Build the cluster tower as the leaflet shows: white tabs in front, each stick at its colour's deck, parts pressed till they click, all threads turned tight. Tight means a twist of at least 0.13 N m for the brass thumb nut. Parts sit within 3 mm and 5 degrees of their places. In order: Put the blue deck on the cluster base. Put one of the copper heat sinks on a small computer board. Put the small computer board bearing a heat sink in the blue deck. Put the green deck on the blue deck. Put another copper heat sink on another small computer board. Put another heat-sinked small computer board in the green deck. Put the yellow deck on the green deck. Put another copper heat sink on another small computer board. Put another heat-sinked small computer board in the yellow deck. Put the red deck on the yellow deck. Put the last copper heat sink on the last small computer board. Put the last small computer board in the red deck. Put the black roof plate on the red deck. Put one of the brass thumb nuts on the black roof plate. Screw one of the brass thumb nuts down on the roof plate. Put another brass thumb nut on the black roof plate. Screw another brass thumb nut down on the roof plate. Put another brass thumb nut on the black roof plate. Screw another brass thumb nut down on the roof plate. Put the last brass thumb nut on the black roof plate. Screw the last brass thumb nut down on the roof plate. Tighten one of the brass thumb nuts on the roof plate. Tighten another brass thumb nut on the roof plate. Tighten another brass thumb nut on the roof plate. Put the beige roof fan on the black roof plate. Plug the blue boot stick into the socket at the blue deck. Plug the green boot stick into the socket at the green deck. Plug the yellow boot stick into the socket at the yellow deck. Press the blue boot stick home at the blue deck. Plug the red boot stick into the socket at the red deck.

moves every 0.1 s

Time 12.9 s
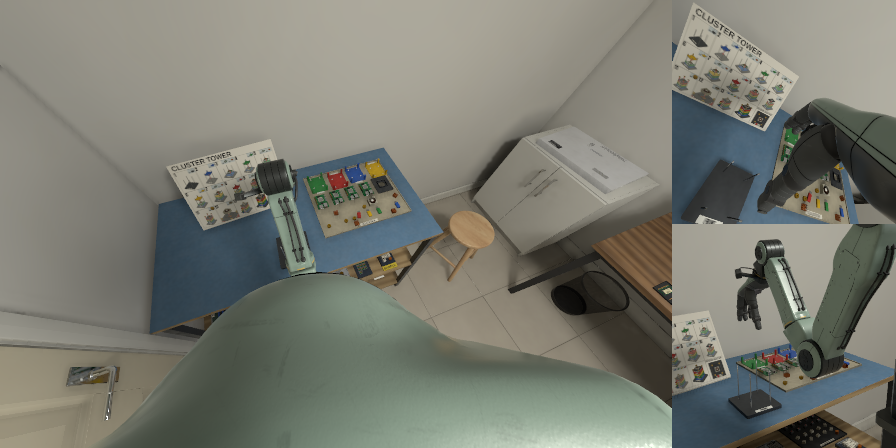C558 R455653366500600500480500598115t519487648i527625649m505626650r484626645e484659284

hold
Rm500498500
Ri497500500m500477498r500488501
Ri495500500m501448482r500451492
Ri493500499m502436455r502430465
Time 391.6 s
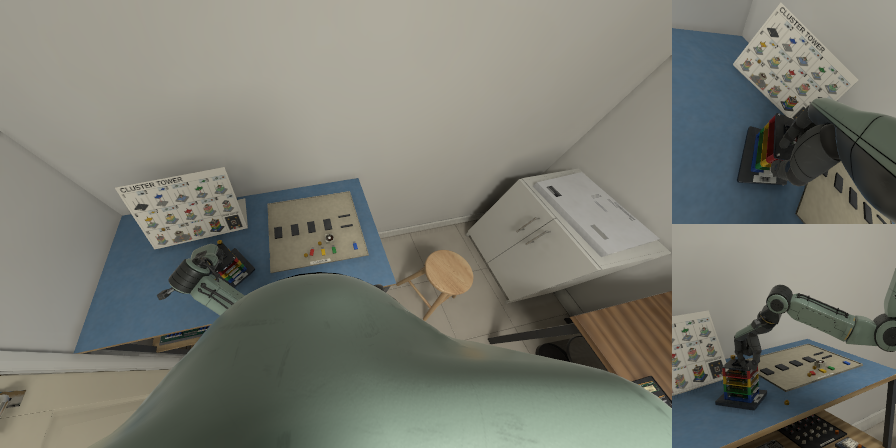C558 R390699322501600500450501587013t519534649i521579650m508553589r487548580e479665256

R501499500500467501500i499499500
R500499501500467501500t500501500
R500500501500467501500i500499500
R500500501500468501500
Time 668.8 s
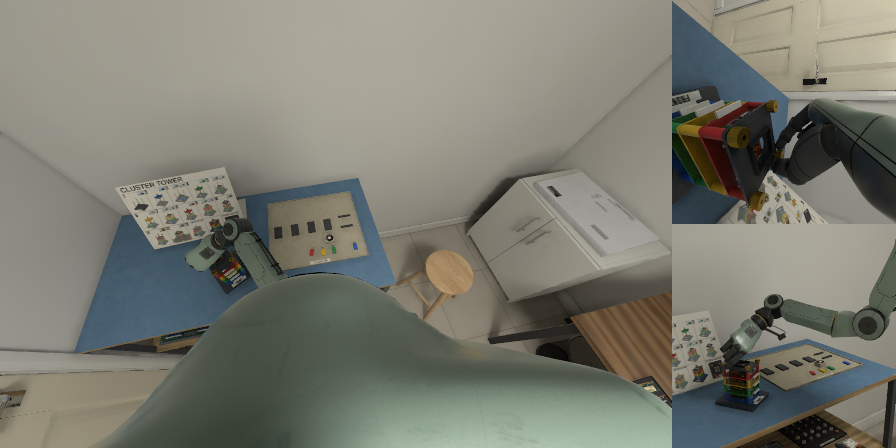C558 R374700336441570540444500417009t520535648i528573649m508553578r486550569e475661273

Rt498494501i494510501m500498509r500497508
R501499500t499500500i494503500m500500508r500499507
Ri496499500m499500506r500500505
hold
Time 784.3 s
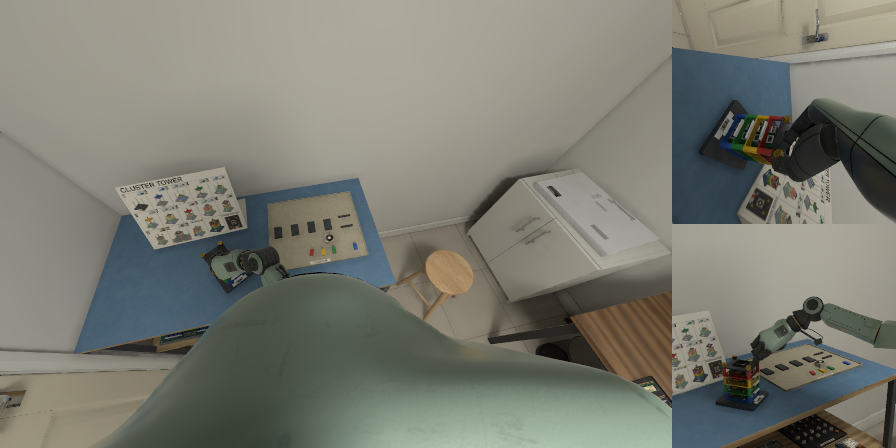C558 R402699332466570563412500452003t520540649i521571650m508553581r487549572e497668245

Rt500507498i501494498m500500496r500501497
Ri501493498m500500497r500501497
Rt500509497i501491497m500501497
Rt500511497i501489497r500501498
Rt500513496i502488496r500501499
Rt500514496i502486496
Rt501516496i503485495
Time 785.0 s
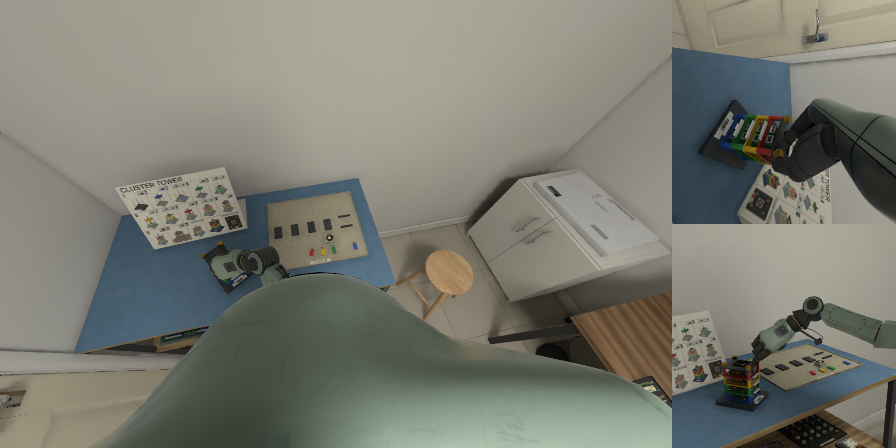C558 R402699332466570563412500452003t520540649i522571650m508554576r487551568e497668245

Rt501516495
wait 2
R500501499
Rt500511497i501488496
R500501499t500504499i500496499
Rt501500500i500501500
Rt501500500
R500501500t501500500i500501500
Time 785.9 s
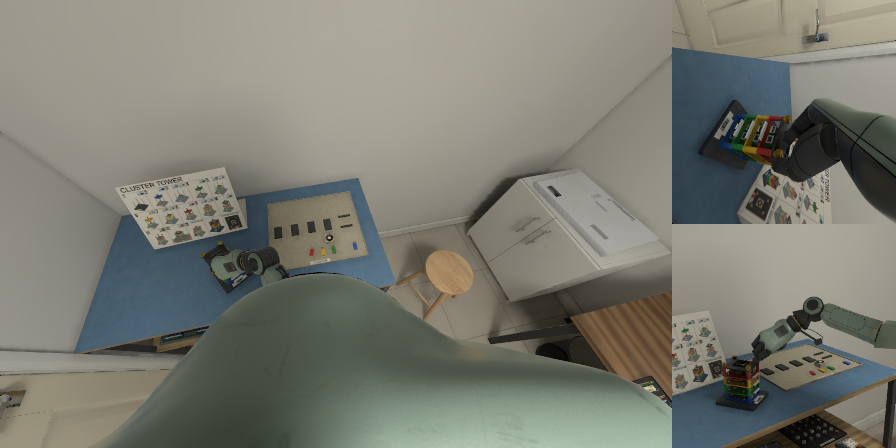C558 R402699332466570563412500452006t520538649i522573650m508554576r487551568e497668245

Rt500499500i500501500
Rt500497500i500503500
Rt500495499i500506499m500500502r500499503
Rt499497500i499507500m500500505r500498507
Rm500499505r500497508
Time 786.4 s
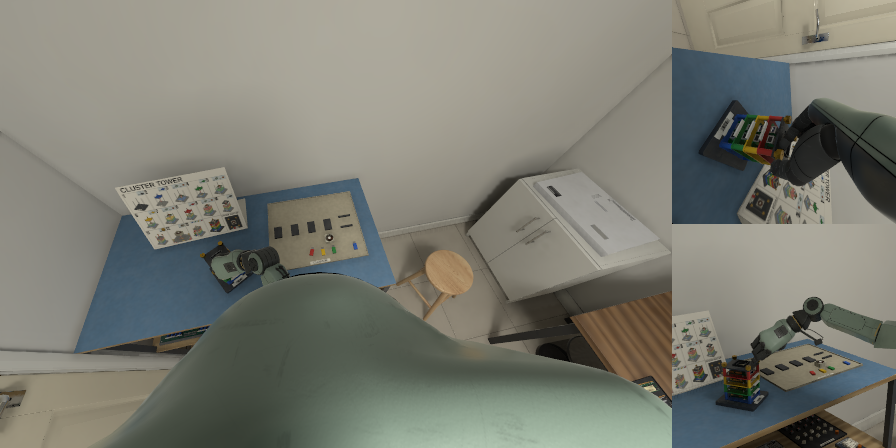C558 R402700332466570563412500452013t520534649i521579650m508553580r487550573e497668245

Ri498503500m500498509r500499507
Rm500499507r500499505
Ri499500500m500500506r500500503
Ri500498500r500500502
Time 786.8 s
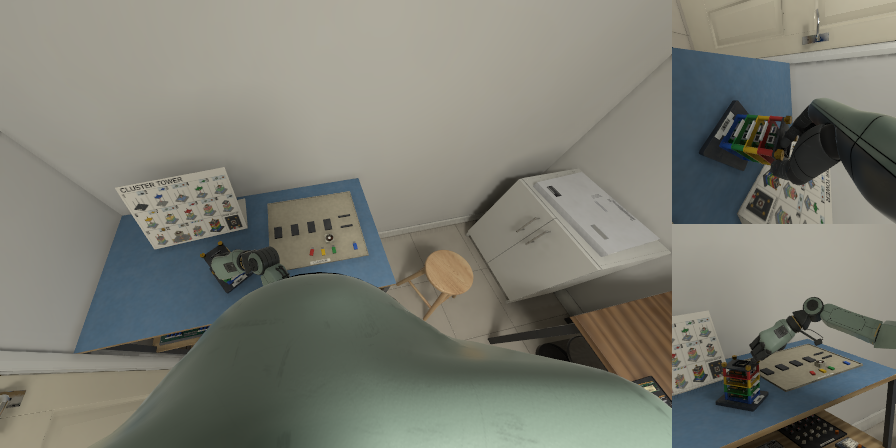C558 R402700332466570563412500452013t519534649i520581650m508552588r487548579e497668245

Ri500497500m499501502
hold
hold
Ri500499500
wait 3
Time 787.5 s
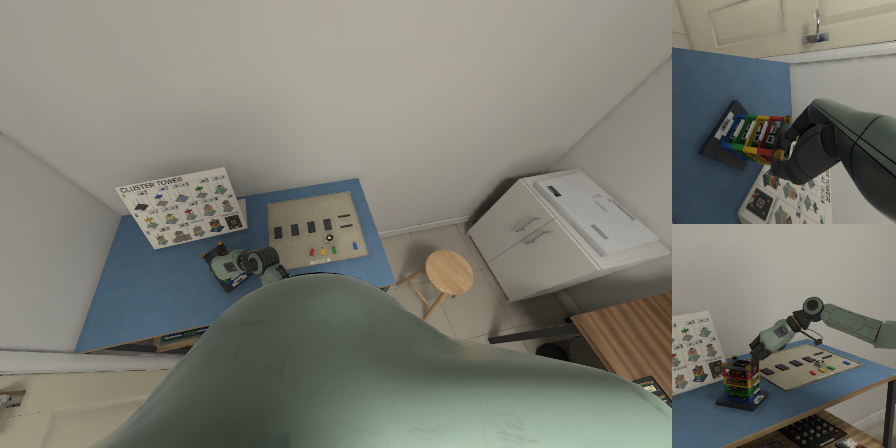C558 R402700332466570563412500452012t519534649i520578650m508553589r487549580e497668245

R501500501500492500500
R502500501500485500500
R503500502500482500500
R502500503500481500500
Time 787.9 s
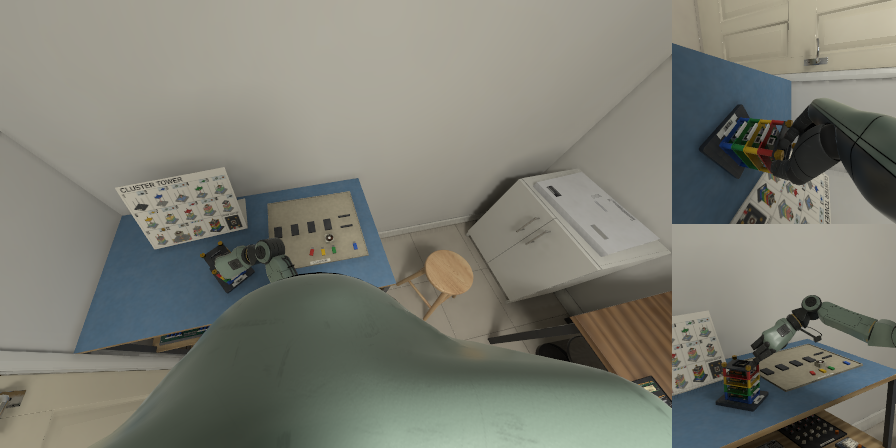C558 R403700332453569554424500434012t519534649i520578650m508553589r487549580e494668250

R502500503500481500500
R502500503499482500500
R501500503499482499500
R501500502500482499500
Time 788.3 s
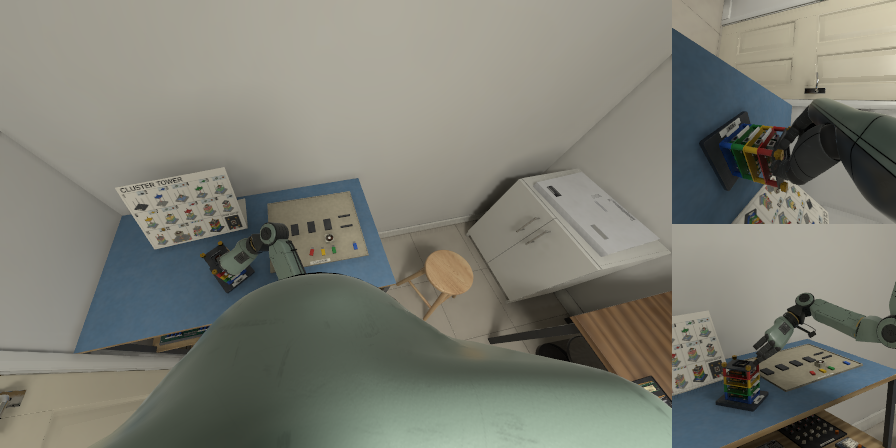C558 R403700333439569539445500416012t519534649i520578650m508553589r487549580e490666260

R501500503500482499500
R501500503499484500500
R500500501499491500500
R500500500500497499500
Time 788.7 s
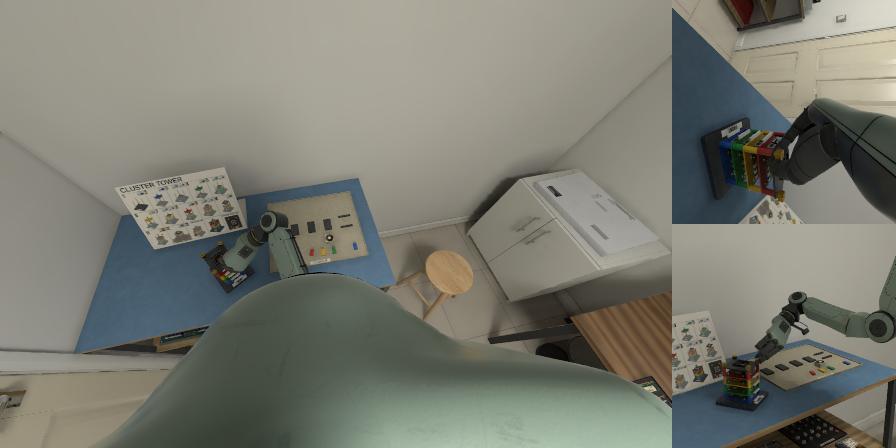C558 R403700333433569527462499408012t519534649i520578650m508553589r487549580e486664269

hold
Rt500503499i500498500
Rt500507499i501495500
Rt500506500
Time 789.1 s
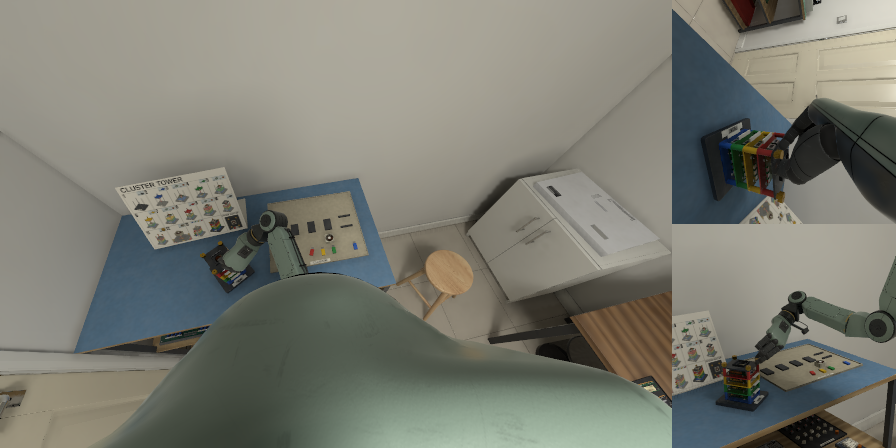C558 R403700333433570527462500407008t520537649i521575650m508553589r487549580e486664270

Rt500499500i501495500
Ri501495500
Ri500494500
Ri500494500
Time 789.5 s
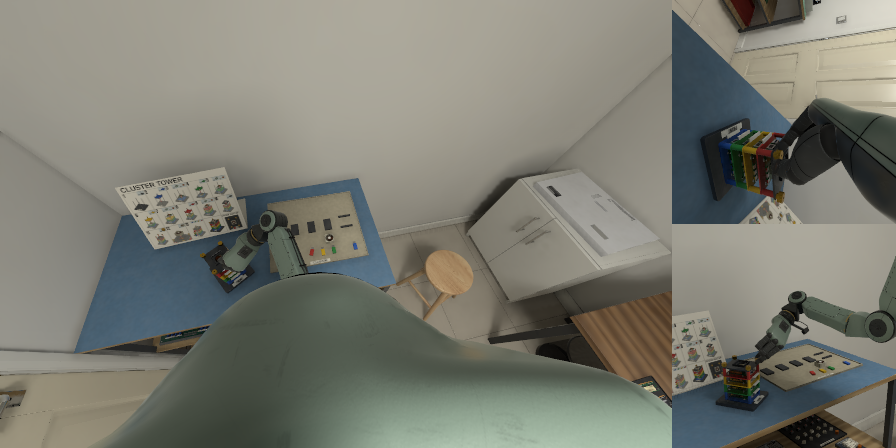C558 R403700333433570527462500407007t519536649i521571651m507553589r487549580e486664270

R500501501t501505499i501494498
Rt502517496i503484494m500500497r500500497
Rt503527491i505474488m501500496r500500496
R500501501500501500500t503529489i506471486
R499501500500507500500t503529489i506470486m500500496r500500497
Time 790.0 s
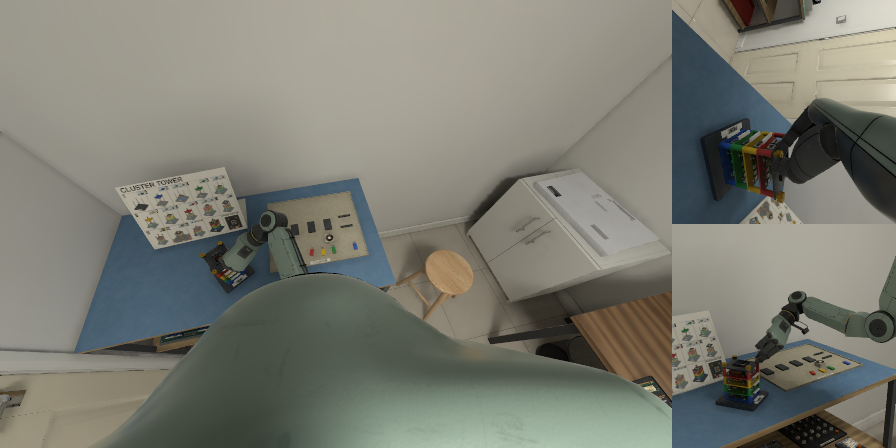C558 R403700333433570527462500408003t520539648i522569650m508553586r487549576e486664270

R499501499500514500500m500500496r500500497
R499501498500518500500i506471487m500500496r500500497
R499500498501519500500m500500496r500501497
R498500499501519500500m500500496r500501497
